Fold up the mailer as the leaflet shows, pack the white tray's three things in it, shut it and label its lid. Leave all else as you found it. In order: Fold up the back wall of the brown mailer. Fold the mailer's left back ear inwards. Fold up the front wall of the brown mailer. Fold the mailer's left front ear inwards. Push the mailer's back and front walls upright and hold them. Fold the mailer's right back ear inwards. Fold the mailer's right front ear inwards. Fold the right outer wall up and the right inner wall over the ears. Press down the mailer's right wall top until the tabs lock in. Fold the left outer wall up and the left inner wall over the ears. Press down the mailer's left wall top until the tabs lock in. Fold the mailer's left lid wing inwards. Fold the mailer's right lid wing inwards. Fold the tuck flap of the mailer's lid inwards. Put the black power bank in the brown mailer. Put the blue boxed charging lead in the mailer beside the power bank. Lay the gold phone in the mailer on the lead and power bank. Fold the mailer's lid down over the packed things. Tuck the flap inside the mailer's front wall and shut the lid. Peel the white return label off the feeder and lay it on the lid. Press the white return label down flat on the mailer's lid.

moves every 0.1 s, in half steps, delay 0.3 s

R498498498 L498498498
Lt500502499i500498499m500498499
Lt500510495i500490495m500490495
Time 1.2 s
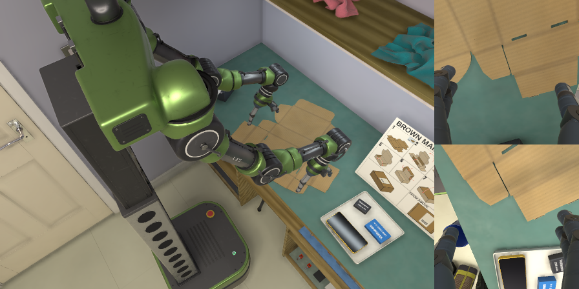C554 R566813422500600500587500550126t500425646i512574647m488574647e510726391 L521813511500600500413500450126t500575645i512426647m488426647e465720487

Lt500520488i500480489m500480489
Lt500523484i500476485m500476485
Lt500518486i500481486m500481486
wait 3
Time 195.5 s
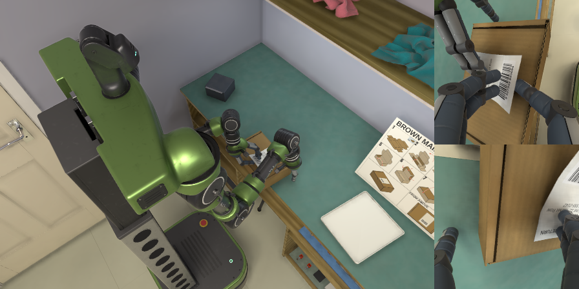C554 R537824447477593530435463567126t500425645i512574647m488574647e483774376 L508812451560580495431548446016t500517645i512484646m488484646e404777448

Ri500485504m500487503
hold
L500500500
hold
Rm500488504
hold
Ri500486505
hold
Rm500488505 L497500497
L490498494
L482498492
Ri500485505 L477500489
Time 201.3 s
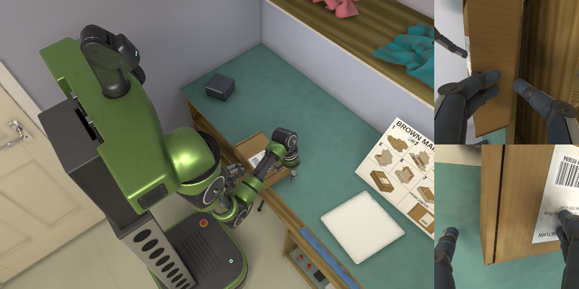C554 R536824446479594528435465568126t500425645i512575646m488575646e482774376 L493830446581541542464591482016t500517645i512484646m488484646e378772461

R498470498i500497501m500497501
R500464492
R512458471m500500501
R523454448i500501500
R533450429
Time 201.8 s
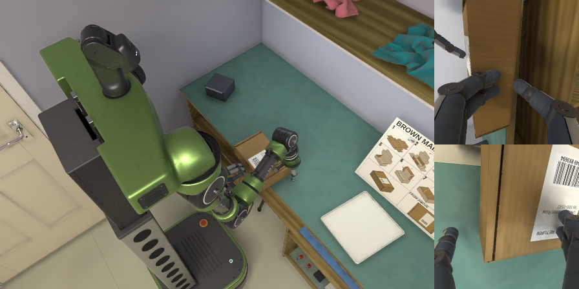C554 R536821446479594528435465568126t500425645i512574647m488574646e482774376 L493830446581541542464591481016t500517645i512484646m488484646e378772461

R537448420
R538448416
R535450420
R524464443
Rm500500499
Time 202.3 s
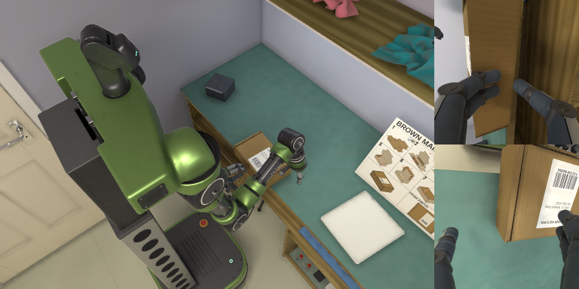C554 R542811433479594528435465568126t500425645i512574647m488574647e482775371 L493830446581541542464591481016t500517645i512484646m488484646e378772461

hold
hold
hold
L508490498
L520482500
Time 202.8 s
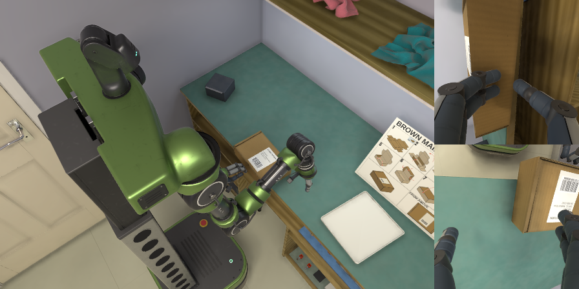C554 R546806424479594528435466568126t500425645i512574647m488574647e483775370 L493830446581541542464591481016t500517645i512484646m488484646e378772461

L530482504500498500500
L531490509500496500500
L532496513500494500500
L534498515
L534498515500496500500
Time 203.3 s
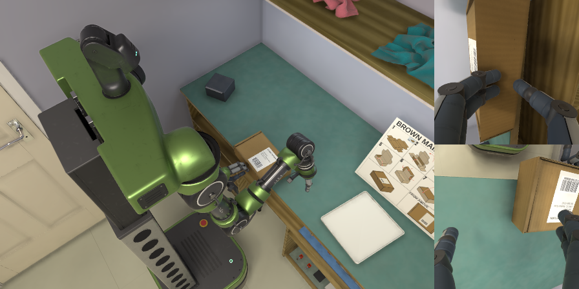C554 R546806424479594527435466568126t500425645i512574647m488574646e483775370 L496828447581541543464591481016t500517645i512484646m488485646e380773458

L535498517500494500500m500498501
L533500517
L528498514500494500500
L504494501m500497501
L475488491
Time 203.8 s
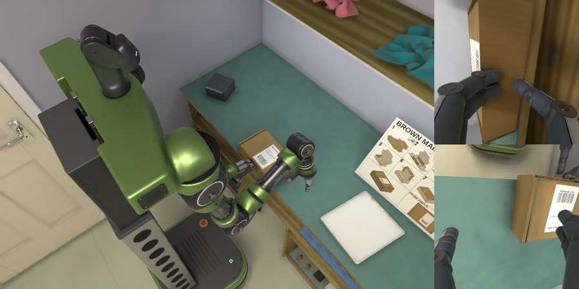C554 R546806424479594527435466568126t500425645i512574647m488574646e483775370 L504828450579541546464591480016t500517645i512484646m488485646e386775454

L453478502m500498501
R498498498 L444468523m500501500
L440462542
L438458553
L437456559
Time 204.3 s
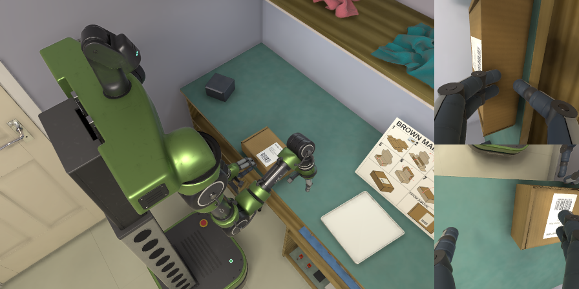C554 R546806424479594528435466568126t500425645i512574647m488574646e482775370 L501825451578541548465591479017t500517645i512484646m488483647e382774456

L437454559
L439452559
L442456554
L459468538
L478484519
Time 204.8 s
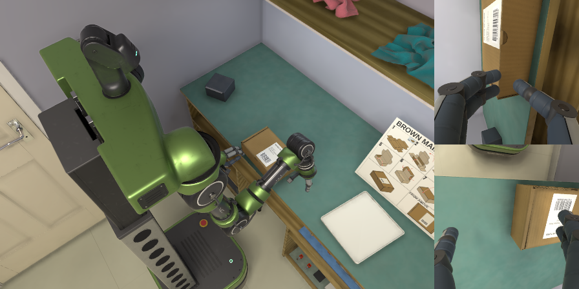C554 R546806424479594527435466568126t500425645i512574647m488574646e483775370 L488816463578541547464591479016t500517645i512484646m488484647e365768454

hold
hold
hold
R511480504506502492500 L495478503t500504500i500495500m500496500
R523462509513504485500 L488458509t500512500i500487500m500487500
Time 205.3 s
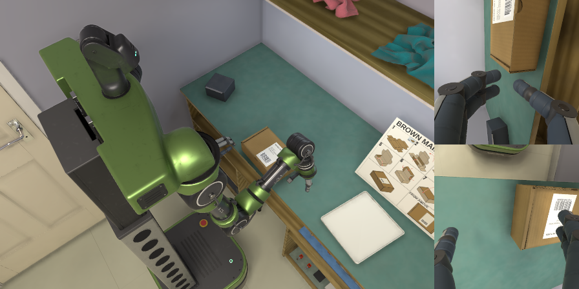C554 R546806424479594527435466568126t500425645i512574647m488574646e483775370 L482811470578541547465591479016t500517645i512484646m488484647e359765451

R531448511518506480500 L485444514t500520500i500479500m500479500
R534446513518506480500 L483440514t500525500i500475500m500475500
R536444513520504479500 L485440514t500527500i500473500m500473499
R538444512519504477500 L485438514t500527500i500473500m500473499
R538446512519506477500 L485438514t500527500i500474500m500473500
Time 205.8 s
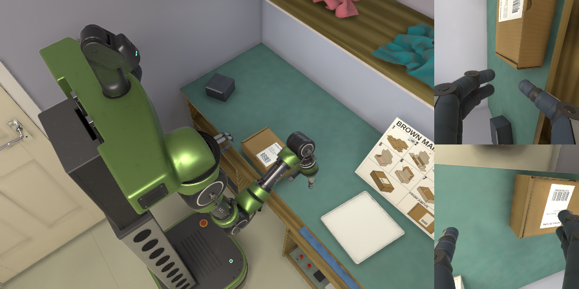C554 R550799426488593535434466567126t500425645i512574647m488574646e483775370 L480804471578541548465591479046t500532646i512469647m488469647e356764448

R534448513518506480500 L485442514t500521500i500479500m500479500
R523464509513504485500 L488460509t500512499i500487499m500487499
Lt500505499i500494499
R502494500
L500498500
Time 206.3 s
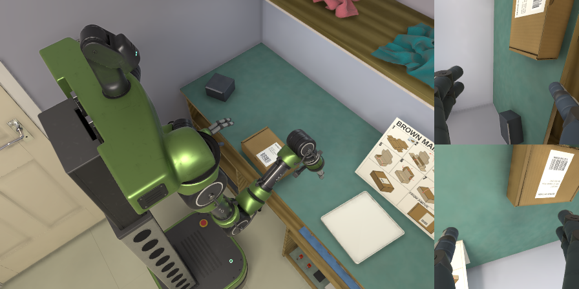C554 R559788429504588547431468565126t500425645i512574647m488574646e484775370 L477791475578541547465591479126t500573646i512429647m488429647e354762444

hold
hold
hold
hold
hold
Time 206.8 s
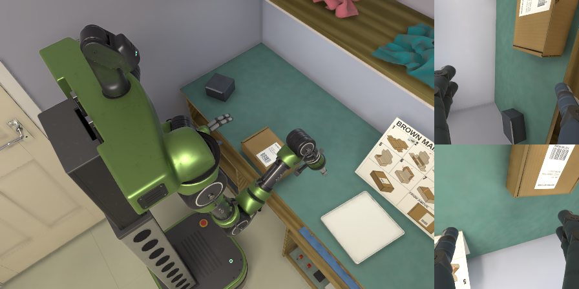C554 R560787430506587549431468565126t500425645i512574647m488574646e484775370 L477790475578541548465591479126t500575645i512426646m488427646e354762443

hold
hold
hold
hold
hold
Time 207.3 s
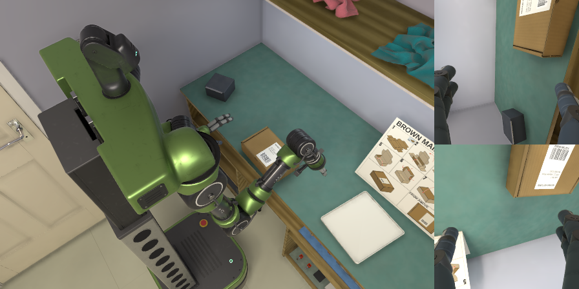C554 R560787430506587549431468565126t500425645i512574647m488574646e484775370 L477790475578541548465591479126t500575645i512426646m488427646e354762443

hold
hold
hold
hold
hold
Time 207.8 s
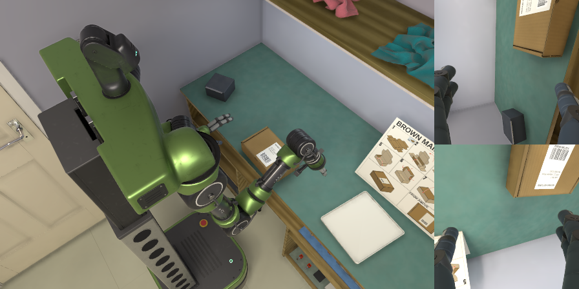C554 R560787430506587549431468565126t500425645i512574647m488574646e484775370 L477790475578541548465591479126t500575645i512426646m488427646e354762443

done
